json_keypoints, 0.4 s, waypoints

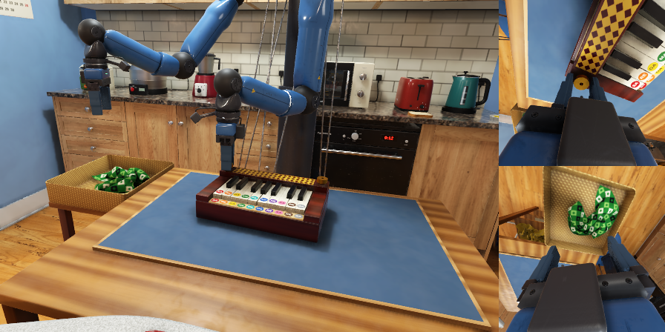R 623 -160 227, 0 0 -100, -50 -87 0, 94. L 400 222 108, 0 0 -100, 70 71 0, 34. Base. Camera 886 913 401, -60 -73 -33, -78 63 3
{"right": {"points": [623.1, -159.8, 347.2, 651.2, -110.5, 227.1, 594.0, -209.1, 227.3]}, "left": {"points": [400.1, 221.8, 227.7, 418.5, 241.2, 107.7, 380.9, 203.0, 107.7]}, "base": [0.0, 0.0, 0.000]}

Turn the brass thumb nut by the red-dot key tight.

{"right": {"points": [622.8, -159.8, 346.7, 650.9, -110.5, 226.6, 593.7, -209.2, 226.8]}, "left": {"points": [399.9, 222.0, 227.4, 409.8, 237.9, 107.4, 389.0, 206.7, 107.4]}, "base": [-0.6, -0.3, 0.000]}
